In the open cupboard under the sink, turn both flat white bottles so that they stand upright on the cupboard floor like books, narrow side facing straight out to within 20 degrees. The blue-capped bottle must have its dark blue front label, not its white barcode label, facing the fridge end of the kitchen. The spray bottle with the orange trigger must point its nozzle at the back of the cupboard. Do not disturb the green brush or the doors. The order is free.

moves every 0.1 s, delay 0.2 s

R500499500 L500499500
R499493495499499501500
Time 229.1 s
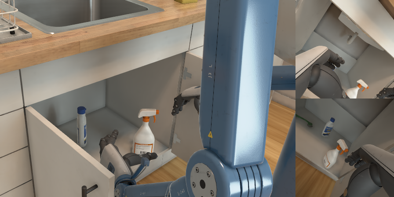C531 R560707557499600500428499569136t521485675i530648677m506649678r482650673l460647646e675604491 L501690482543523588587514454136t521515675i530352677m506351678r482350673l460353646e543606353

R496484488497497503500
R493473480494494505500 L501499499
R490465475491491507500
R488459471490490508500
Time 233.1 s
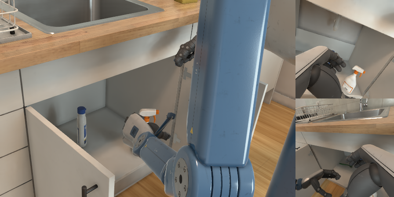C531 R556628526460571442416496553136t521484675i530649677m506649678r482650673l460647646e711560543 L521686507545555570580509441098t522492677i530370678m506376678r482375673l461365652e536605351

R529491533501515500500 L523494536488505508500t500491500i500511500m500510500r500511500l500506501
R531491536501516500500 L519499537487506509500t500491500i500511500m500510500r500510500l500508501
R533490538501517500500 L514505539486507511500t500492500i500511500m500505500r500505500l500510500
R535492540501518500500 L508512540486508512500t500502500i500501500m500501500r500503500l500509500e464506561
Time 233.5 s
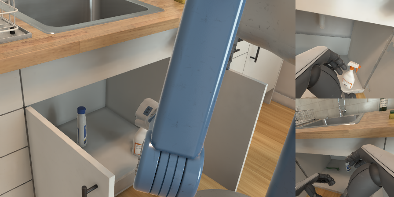C531 R567624541448572453429495570136t521484675i530649677m506649678r482650673l460647646e722551531 L531685522542571556575507435071t522479677i530384678m506389678r482389673l461375655e518607361

R536495541500518499500 L505514540486508512500t500492499i500505499m500503499l500510500e473505565
R536499541499517498500 L503516540486507512500t500501500i500502500m500502500l499500500e483503566
R536501541498517497500 L504516540487507512500t500496500i500505500l500501500e493502567
R537503541498517497500 L504515538488507513500t500492499i500505500m500503500l500503500e498499565
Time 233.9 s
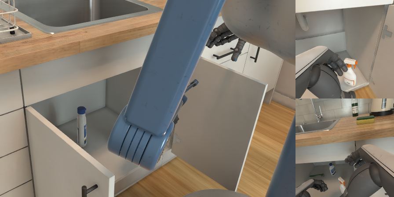C531 R582622559438572468449495586136t521484675i530649677m506649678r482650673l460647646e730546512 L534692537533587536567505426059t522473676i530391678m506394677r482393673l461387655e505610385

R537503541498517497500 L503512536488508513500t501480497i500510499m500505499l500506500e501497562
R537503541497517498500 L499507532489509513500t500499500i500501500m500499500l500501500e500494557
R537503541497517498500 L496503528490510513500t500508501i500497500l500502500e497491550
R536502541498517498500 L494500522493510512500t499512502e496490541
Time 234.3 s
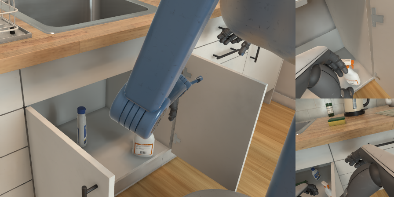C531 R597623578435573480471500596136t521484675i530649677m506649678r482650673l460647646e731548499 L535699553519597517558503419040t522461675i529400677m506398677r482394673l461390655e504610412

R535502540498517498500 L494499518494509510500
R531502535498515498500 L495498513496507508500
R525502528498513498500 L497497510498506506500
R516501517499508499500 L498499504499504504500
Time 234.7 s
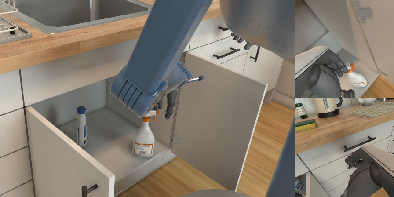C531 R611624595433573492494506600136t521484675i530649677m506649678r482650673l460647646e728554490 L531700561504600504546502411056t521472677i530395678m506395678r482394673l461391655e503606430

R507500507
L500499500500500500500
hold
R500499498500501500500
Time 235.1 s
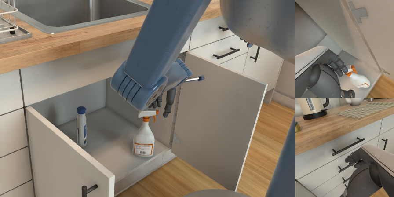C531 R617625602433574496503507600136t521484675i530649677m506649678r482650673l460647646e726558488 L530700563499600502541503409056t521472677i530395678m506395678r482394673l461391655e502604435

hold
R500498499
L501498498
hold
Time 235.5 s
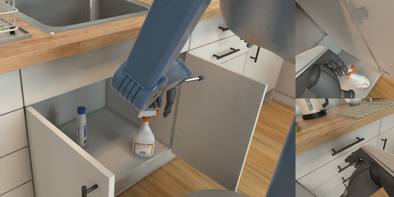C531 R617625602433574497504507600136t521484675i530649677m506649678r482650673l460647646e725559487 L530700563499600502542502409056t521472677i530395678m506395678r482394673l461391655e502604435

hold
hold
R500500499 L500498499
R500503499e499505501 Le498503501
R500506499e499509500 Le497507501
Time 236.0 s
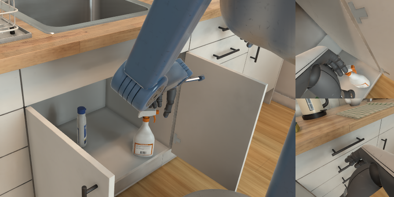C531 R617625602433574497504507600136t521484675i530649677m506649678r482650673l460647646e725559487 L531700563499600502542502409056t521472677i530395678m506395678r482394673l461391655e502605434

R500509499e500512501 Le496511500
R500511499e500514502 L500498500e496513500
R500515498e500516502 Le495515499
R500517499e500518502 Le494517499
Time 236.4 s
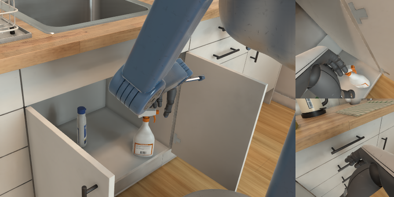C531 R617629602433574497504507600136t521484675i530649677m506649678r482650673l460647646e725563487 L531700563499600502542503409056t521472677i530395678m506395678r482394673l461391655e501607434

R500519499e500520502 Le493518500
R500519499e500521502 Le493519500
R500519499e500521501 L500498500e494519501
R500519499e500521501 Le494518501
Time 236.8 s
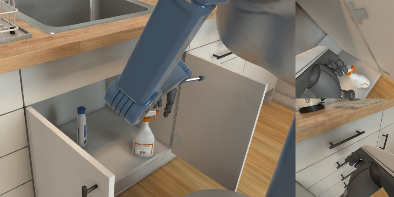C531 R617637602433574497504507600136t521484675i530649677m506649678r482650673l460647646e725570487 L531700563499600503542503409056t521472677i530395678m506395678r482394673l461391655e499614433

R500518499e500520501 Le495517502
R500516499e500518502 Le496516502
R500513499e500515502 L500500499e497514502
R500510499e500512502 Le497511502
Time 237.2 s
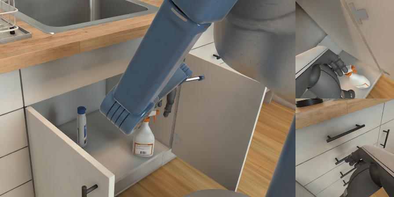C531 R617645602433574497504507600136t521484675i530649677m506649678r482650673l460647646e725579487 L531699563499600503542503409056t521472677i530395678m506395678r482394673l461391655e496622432

R500507499e500509501
R500504499e500505501
Re500502502
hold
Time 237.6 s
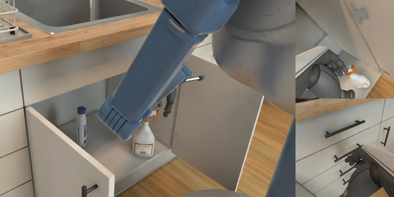C531 R617650602433574497504507600136t521484675i530649677m506649678r482650673l460647646e725584487 L531699563499600503542503409056t521472677i530395678m506395678r482394673l461391655e494627432

hold
hold
L497501509498505506500
L495501518495509511500
L493500523494512514500
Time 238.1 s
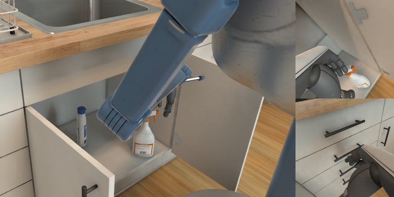C531 R617650602433574497504507600136t521484675i530649677m506649678r482650673l460647646e725585487 L530700563498600502541502409056t521472677i530395678m506395678r482394673l461391655e494627432

L493500521495512514500
R500499498 L493500520496512514500
L494499519497511514500
L494499516499509512500
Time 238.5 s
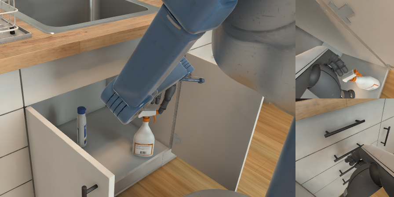C531 R617650602433574497504507600136t521484675i530649677m506649678r482650673l460647646e725585487 L527701572478597496525502403056t521472677i530395678m506395678r482394673l461391655e495623445

L496499511499507508500e500491516
R500498499 L497499505500504504500
L499499501
hold
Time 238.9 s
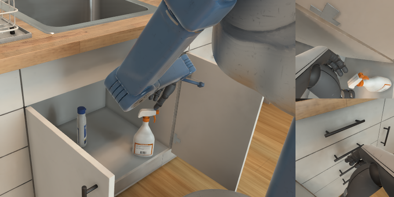C531 R617650602433574497504507600136t521484675i530649677m506649678r482650673l460647646e725585486 L524700579463593496512501401056t521472677i530395678m506395678r482394673l461391655e496618455

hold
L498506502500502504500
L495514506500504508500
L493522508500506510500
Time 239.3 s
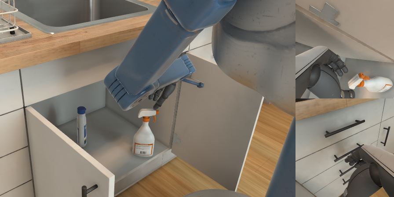C531 R617650602433574497504507600136t521484675i530649677m506649678r482650673l460647646e725585487 L523701579462593497512502401056t521472677i530395678m506395678r482394673l461391655e495618455

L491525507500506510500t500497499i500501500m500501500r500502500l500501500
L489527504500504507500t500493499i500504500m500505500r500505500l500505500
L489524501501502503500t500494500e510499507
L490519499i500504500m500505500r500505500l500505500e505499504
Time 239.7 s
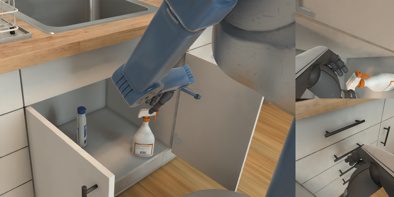C531 R617650602433574497504507600136t521484675i530649677m506649678r482650673l460647646e725585487 L519710582449586499504501400054t521471676i529395678m506395678r482395673l461392655e500617459

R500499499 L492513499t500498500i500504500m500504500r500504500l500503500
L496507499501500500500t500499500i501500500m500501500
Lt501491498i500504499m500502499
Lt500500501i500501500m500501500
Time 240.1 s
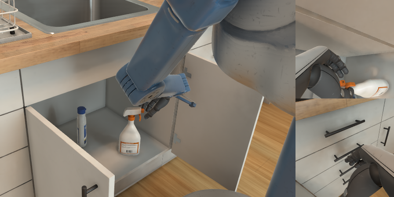C531 R617650602433574497504507600136t521484675i530649677m506649678r482650673l460647646e725585487 L515718583448585500503502400043t521465676i529401678m506402678r482401673l461398655e503617461

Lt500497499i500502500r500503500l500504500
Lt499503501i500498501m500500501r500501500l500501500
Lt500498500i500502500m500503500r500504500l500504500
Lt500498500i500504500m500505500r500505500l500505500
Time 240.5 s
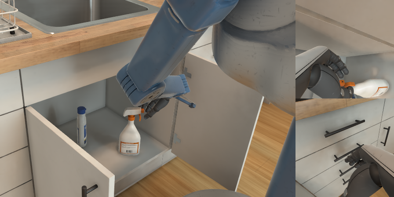C531 R617650602433574497504507600136t521484675i530649677m506649678r482650673l460647646e725585487 L515718583448585501503502400038t522462676i530402677m506403678r482403673l461400655e504617461

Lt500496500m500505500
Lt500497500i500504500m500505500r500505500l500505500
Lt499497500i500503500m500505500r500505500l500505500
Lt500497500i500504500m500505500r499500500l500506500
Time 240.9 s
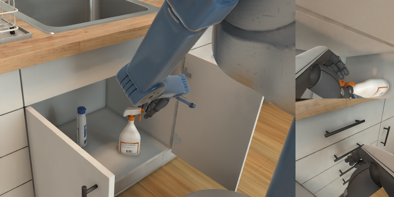C531 R617650602433574497504507600136t521484675i530649677m506649678r482650673l460647646e725585487 L515718583448585501503502400032t522460676i530406678m506408678r482408673l461405655e504617461

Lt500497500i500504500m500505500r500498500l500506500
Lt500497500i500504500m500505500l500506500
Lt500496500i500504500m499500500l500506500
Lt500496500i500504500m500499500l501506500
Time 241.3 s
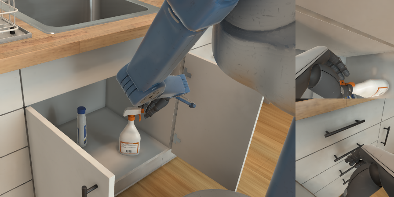C531 R617650602433574497504507600136t521484675i530649677m506649678r482650673l460647646e725585487 L515718583448585501503502400023t522456676i530410678m506413678r482408673l460412655e504617461

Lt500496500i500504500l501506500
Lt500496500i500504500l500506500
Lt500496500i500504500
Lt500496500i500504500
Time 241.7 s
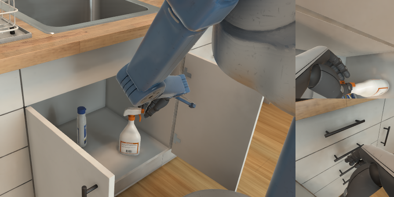C531 R617650602433574497504507600136t521484675i530649677m506649678r482650673l460647646e725585487 L515718583448585501503502400016t522451676i530415678m506413678r482408673l461420655e504617461

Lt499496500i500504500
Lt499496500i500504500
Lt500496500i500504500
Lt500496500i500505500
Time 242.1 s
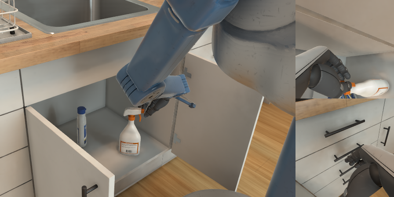C531 R617650602433574497504507600136t521484675i530649677m506649678r482650673l460647646e725585487 L515718583448585501503502400008t521447676i530420678m506413678r482408673l461423655e504617461

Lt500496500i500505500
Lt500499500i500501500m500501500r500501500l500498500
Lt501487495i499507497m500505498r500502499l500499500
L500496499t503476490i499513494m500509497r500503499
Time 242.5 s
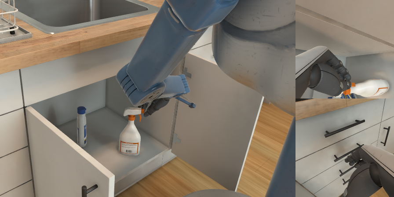C531 R617650602433574497504507600136t521484675i530649677m506649678r482650673l460647646e725585487 L515718583448585501503502400002t521443677i530425678m506413678r482408673l461423655e504617461

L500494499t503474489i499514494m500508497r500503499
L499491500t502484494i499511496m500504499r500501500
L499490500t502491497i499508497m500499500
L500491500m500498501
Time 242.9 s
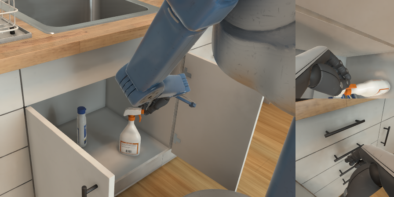C531 R617650602433574497504507600136t521484675i530649677m506649678r482650673l460647646e725585487 L515717583448585501503502400000t521437674i530425678m506421676r482411672l460422655e503617461

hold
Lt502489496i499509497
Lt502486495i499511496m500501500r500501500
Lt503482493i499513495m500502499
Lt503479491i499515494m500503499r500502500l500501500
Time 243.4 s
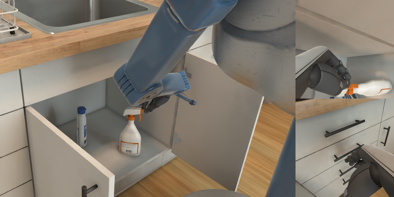C531 R617650602433574497504507600136t521484675i530649677m506649678r482650673l460647646e725585487 L515715583448585501503502400000t521438675i530424678m506419676r482411672l460422655e502617460

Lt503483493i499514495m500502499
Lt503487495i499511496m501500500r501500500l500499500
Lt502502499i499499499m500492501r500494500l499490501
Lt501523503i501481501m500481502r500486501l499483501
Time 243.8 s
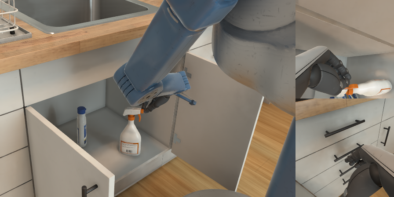C531 R617650602433574497504507600136t521484675i530649677m506649678r482650673l460647646e725585487 L515715583448585501503502400000t521436674i530424678m506421676r482413672l460423655e502617460

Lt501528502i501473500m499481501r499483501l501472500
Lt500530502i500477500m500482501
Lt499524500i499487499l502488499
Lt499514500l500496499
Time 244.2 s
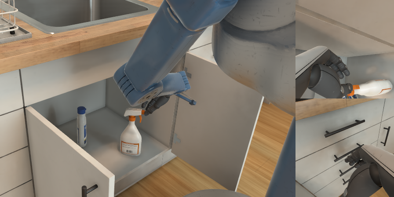C531 R617650602433574497504507600136t521484675i530649677m506649678r482650673l460647646e725585487 L515715583448585501503502400035t523459677i531403679m506402677r482397673l460399656e502617460

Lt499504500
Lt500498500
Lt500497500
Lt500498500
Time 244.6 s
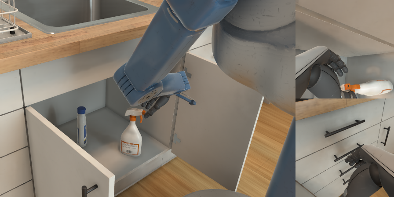C531 R617650602433574497504507600136t521484675i530649677m506649678r482650673l460647646e725585487 L515715583448585501503502400059t521475677i530395678m506395678r482394673l461392655e502617460

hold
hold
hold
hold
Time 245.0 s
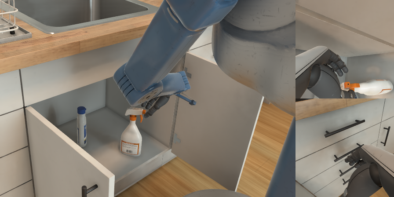C531 R617650602433574497504507600136t521484675i530649677m506649678r482650673l460647646e725585487 L515715583448585501503502400057t521473677i530395678m506395678r482394673l461391655e502617460

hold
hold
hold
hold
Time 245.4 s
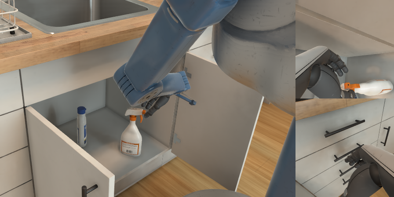C531 R617650602433574497504507600136t521484675i530649677m506649678r482650673l460647646e725585487 L515715583448585501503502400056t521473677i530395678m506395678r482394673l461391655e502617460

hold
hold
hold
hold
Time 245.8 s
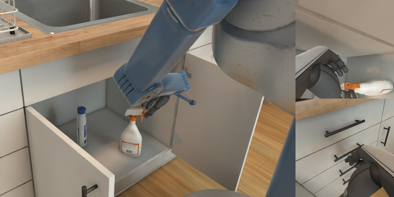C531 R617650602433574497504507600136t521484675i530649677m506649678r482650673l460647646e725585487 L515715583448585501503502400056t521473677i530395678m506395678r482394673l461391655e502617460

L497499498500503501500
L493499496499506503500
L487500495499509504500
L484501495499511504500
L481503496500509503500
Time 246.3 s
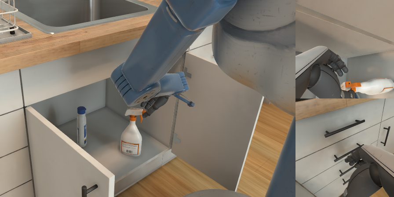C531 R617650602433574497504507600136t521484675i530649677m506649678r482650673l460647646e725585487 L513715582445584503497502400056t521473677i530395678m506395678r482394673l461391655e500617460

L480503498500507502500t500498500i500502500m500502500r500502500l500502500
L480504500t500495500i500505500m500505500r500506500l500505500
L480505501t500495500l500505500
L484505501500500500500t500495500i500505500m500505500r500505500l500505500
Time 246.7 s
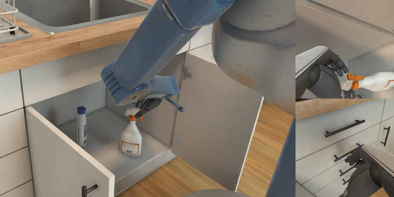C531 R617650602433574497504507600136t521484675i530649677m506649678r482650673l460647646e725585487 L505716582442581510484501401054t522472677i530396678m506396678r482395673l461392655e493615457

L488503501t500499500i500501500m499500500
L494500500t500493499i500504500m500502500
Lt500499500i500501500m500501500
Lt500497500i500502500m500501500
